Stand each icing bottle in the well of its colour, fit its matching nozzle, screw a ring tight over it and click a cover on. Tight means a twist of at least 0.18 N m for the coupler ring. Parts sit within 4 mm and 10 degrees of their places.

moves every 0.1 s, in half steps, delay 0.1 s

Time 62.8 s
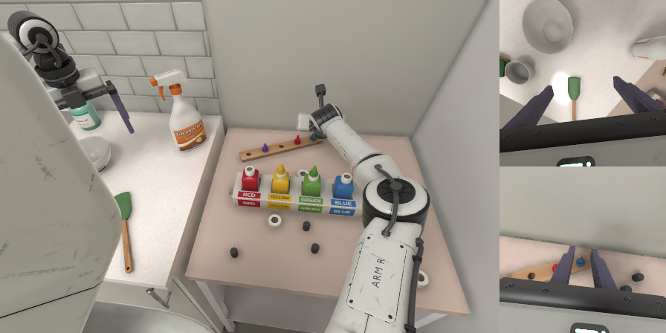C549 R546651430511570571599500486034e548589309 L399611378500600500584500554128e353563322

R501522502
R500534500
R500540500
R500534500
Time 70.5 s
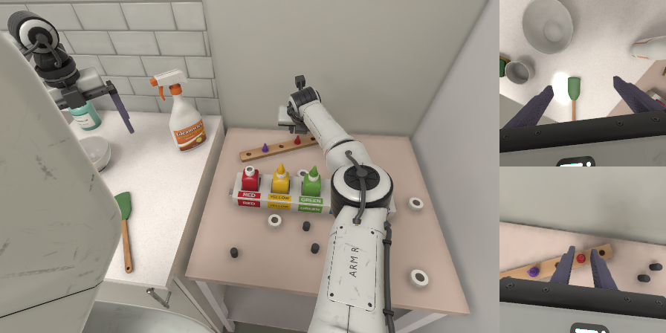C549 R531652426508583556599500485034e536587315 L399611378500600500584500554128e353563322

R500534500
R500538500
R500534500
R500524500
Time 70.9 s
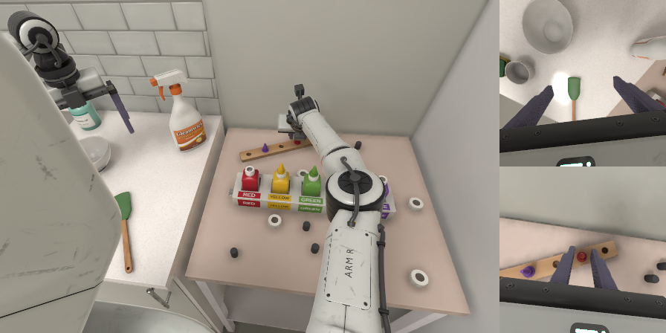C549 R531659426508583555599500485034e535591315 L399611378500600500584500554128e353563322

R500512500
hold
hold
R500500500500500500477
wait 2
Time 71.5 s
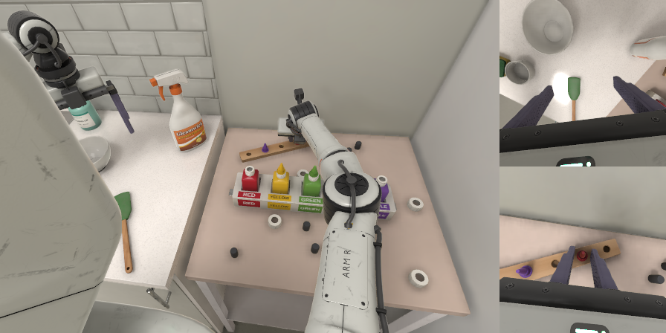C549 R531662426508583556599500485034e534592315 L399611378500600500584500554128e353563322

hold
hold
hold
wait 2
R500482500
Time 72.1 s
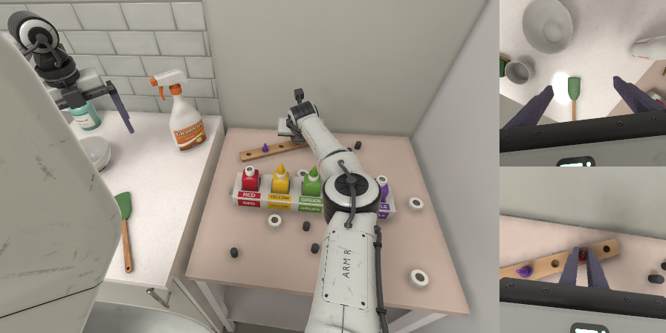C549 R531662426508583556599500485017e534592315 L399611378500600500584500554128e353563322

R499462498
R496436493
R490418488
R481414474
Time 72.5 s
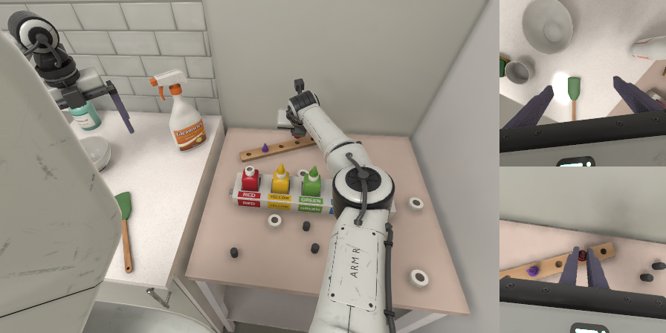C549 R531651425508583556599500485017e537588314 L399612378500600500584500554128e353563322

R471420462498500501500e538442481
R458436448e537444477
R449454438
R444472429
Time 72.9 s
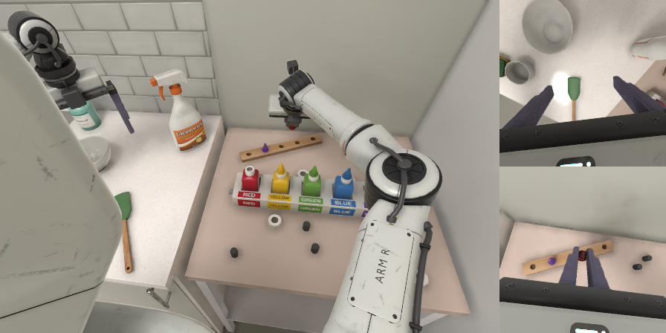C549 R523635416508583556599500485017e545575310 L399612378500600500584500554128e353563322

R441486426
R439496425
R438500423
R438502423
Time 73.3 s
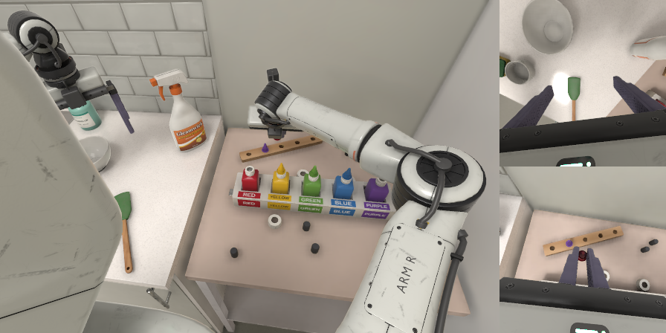C549 R510632400508582556599500485017e552569305 L399611378500600500584500554128e353563322

R439502425
R440502427
R442502430
R453500444e486484504
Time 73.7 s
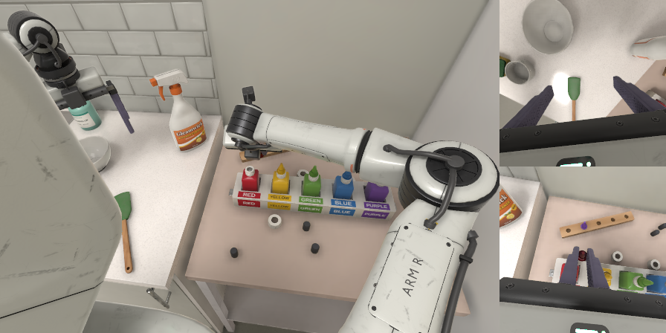C549 R496632383508583556599500485017e552566303 L399611378500600500584500554128e353563322

R469500465
R485502484
hold
R500500500
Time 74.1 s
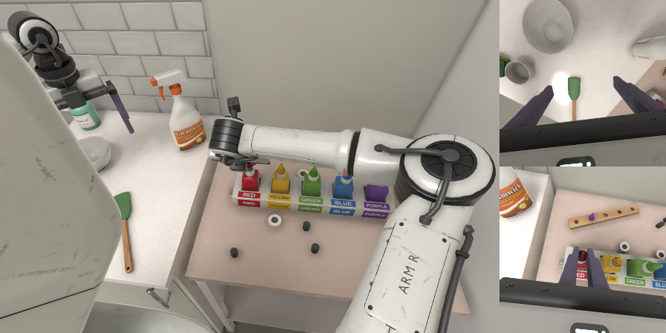C549 R490632376508583555599500485017e550563304 L399611378500600500584500554128e353563322

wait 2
R500504500
R500508500
R500514500
R500518500
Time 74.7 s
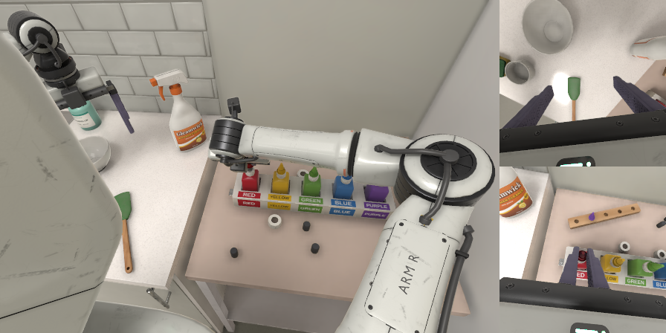C549 R490633376508583555599500485017e550564304 L399611378500600500584500554128e353563322

R500518500
R500516500500500500517
hold
R500502500
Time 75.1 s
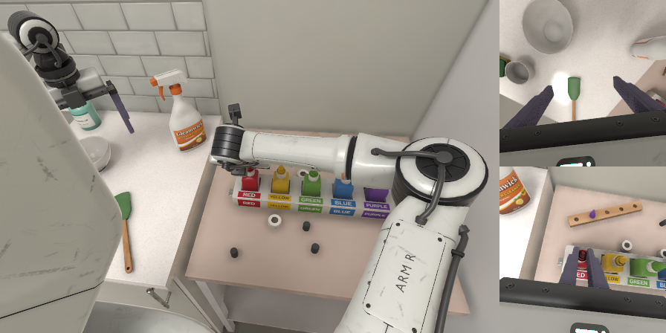C549 R490637376508583555599500485017e550566305 L399611378500600500584500554128e353563322

hold
hold
hold
R500482500500504500500
R500466504500510500500
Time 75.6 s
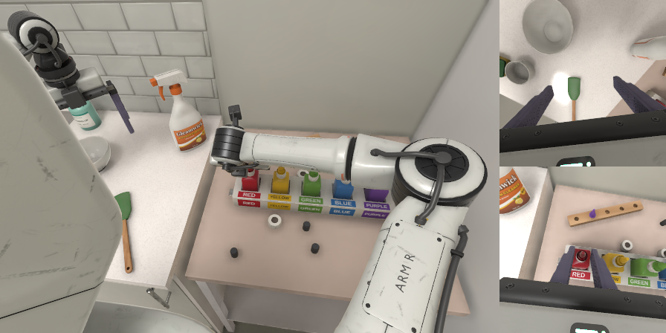C549 R490637376508583555599500485034e550566305 L399611378500600500584500554128e353563322

R508464531500516500500
R517472560500520500500
R525484581500522500500
R527496592500524500500
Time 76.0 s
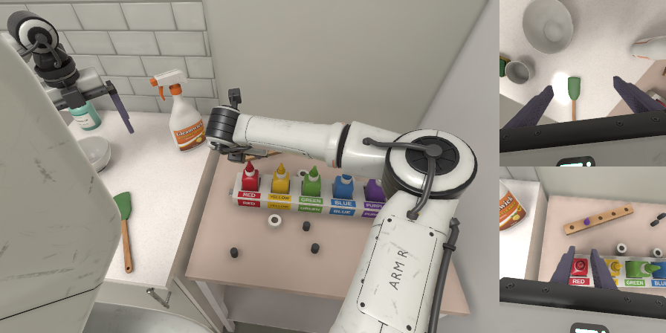C549 R492630383514583554597500474034e546563307 L399611378500600500584500554128e353563322

R527504596502524499500
R527512596502522499500
R528530589502522499500
R524552579502524499500
